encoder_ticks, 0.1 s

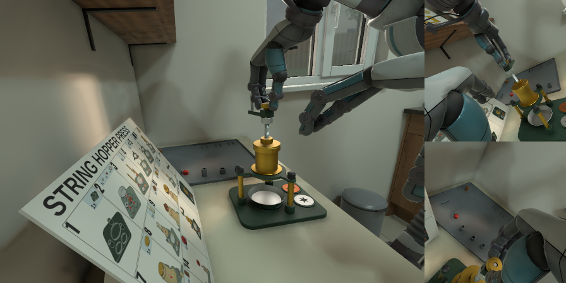R joints 139 16 -120 112 98 -96 159, 594 -27 287, 1 0 -100, 30 -95 0, 19, tips 21 39 153, 33 79 154, 9 77 155. L joints -19 110 14 133 44 2 41, 535 192 235, 26 -36 -90, -51 73 -45, 119, tips 21 14 152, 30 -130 154, 6 -130 154. Torso joints 516. Base. Camera 742 435 344, -1 -95 -30, -100 4 -7
3627,2228,687,3325,3162,950,3852,19,21,39,153,33,79,154,9,77,155,1834,3301,2213,3562,2550,2074,2511,119,21,14,152,30,-130,154,6,-130,154,516,0,0,2048

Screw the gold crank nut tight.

3628,2229,687,3328,3155,952,3841,4,22,43,152,33,77,154,9,75,154,1833,3301,2214,3562,2550,2074,2511,119,21,13,152,30,-130,154,6,-130,154,516,0,0,2048
